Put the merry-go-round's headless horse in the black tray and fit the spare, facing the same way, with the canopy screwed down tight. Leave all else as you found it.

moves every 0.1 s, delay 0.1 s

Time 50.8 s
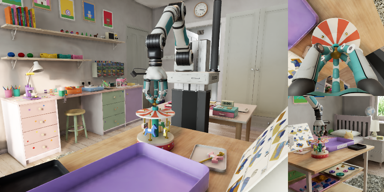C509 R513536449500600500569500572021t500481646i518495646m511515646r489515646l482495646e546422524

R499497499
hold
hold
hold
R492502504500503499500
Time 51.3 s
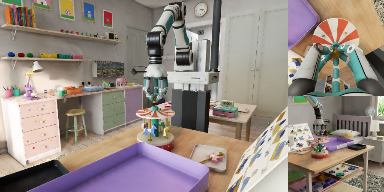C509 R513534449500600500569500572021t500481646i518495646m511515646r489515646l482495646e546421525

R485502511500507499500
R476501518500512500500
R471501524500516500500
R468501526500518500500
R467501527501518500500
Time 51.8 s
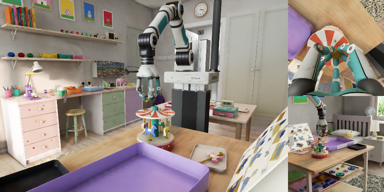C509 R503534458500600500582500557021t500481646i518495646m511515646r489515646l482495646e543419529

R467502527501518500500
R467502528500518500500
R466501528500519500500t500531477m477466464r523465464l542511463
R467502527500519500500
R470506525501518500500
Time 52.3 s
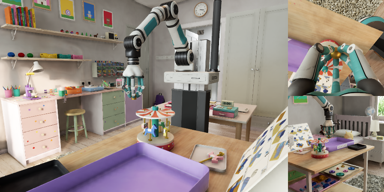C509 R486534473501600500597500526021t500481646i518495646m511515645r489515646l482494646e536417536

R473510521501518500500
R481520514501518500500
R489530507500518500500
R495539502500518500500
R498542500500518501500
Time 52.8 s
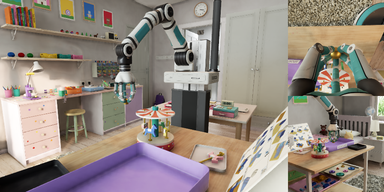C509 R476544482501600500600499492021t500481646i518495646m511515645r489515646l482494646e529420537

R499544499500518501500
R499544499500518500500
R499544499500518500500
R499544499500518500500
R499542499500517500500
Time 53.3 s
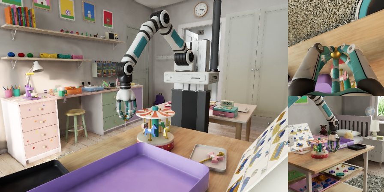C509 R476567482500600500591500459021t500481646i518495646m511515645r489515646l482494646e523431530

R499539499500516500500
R499531499500511500500
R499523499
R498516499500501500500
R499512499
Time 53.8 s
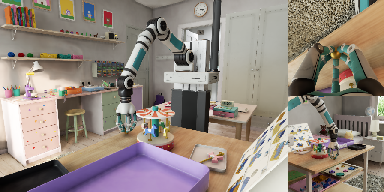C509 R477583482501600500582500442021t500481646i518495646m511515645r489515646l482494646e518443525

hold
R499503499
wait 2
R498503499500500500500t500517490i475507484m487480485r514480485l525507485
Rt500500499i499500500m500499500r500499500l501500500
Rt500499500i501500500m500501500r499500500l499500500
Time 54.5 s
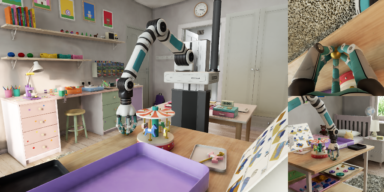C509 R477585482500600500581500442022t500480646i519494646m511515646r489515646l481494647e517445525

R499503499
Rt500500499i500500499m500500499r500500499l500500499
hold
Rt500496500i504499500m502503500r497503500l496498500
Rt500491500i509497500m506507500r495507500l491497500
Ri509497500m506507501r495508501
Rt500496501i505498500m503504501r497505501l495499500
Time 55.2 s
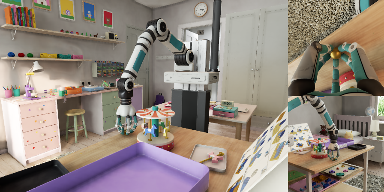C509 R477585482500600500581500442033t500474646i524493646m514520646r485519646l476492647e517445525

Ri501499500l499500500
Rt500501500
R498498499
R498492499
R499483499500501500500
